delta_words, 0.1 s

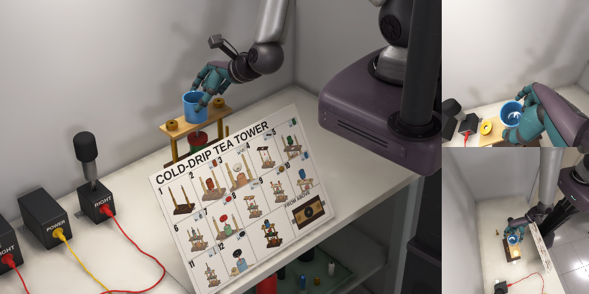R -97 867 1386, -63 77 -10, -15 1 99, 45, tips 15 6 124, 15 88 125, 6 43 73, -10 40 65, -22 39 59. Base. Camera 1170, -3 59 81, 100 5 0

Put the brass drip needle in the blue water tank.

R right 3 up 21 away 2 ccw 1 close 1t500499500i500501500m500500501r500500500l500501500 B500500500
